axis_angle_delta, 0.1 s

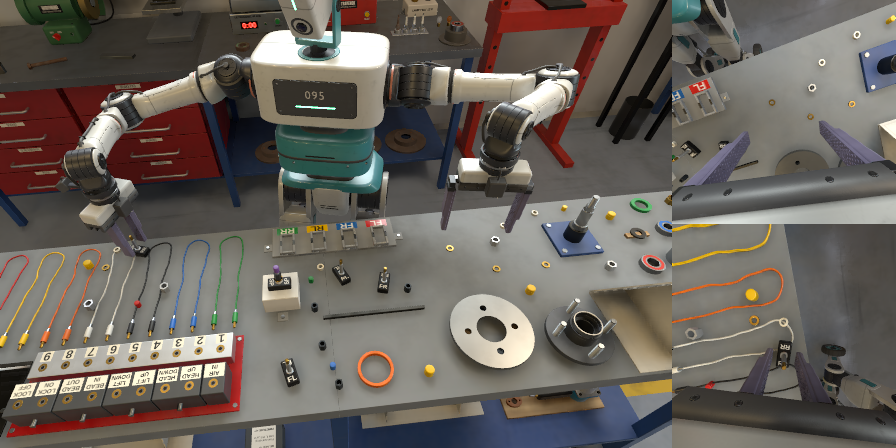R 441 -429 34, 0 0 -100, -100 10 0, 41. L 362 397 142, 0 0 -100, -7 100 0, 128. Base. Camera 1007 204 797, -67 -13 -73, -16 99 -3

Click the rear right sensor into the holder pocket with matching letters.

right position: 0.0 0.0 -1.0; rotation: -0.08 -0.17 0.98 0.4
left position: 0.0 0.0 0.0
base: 0.0 0.0 0.0
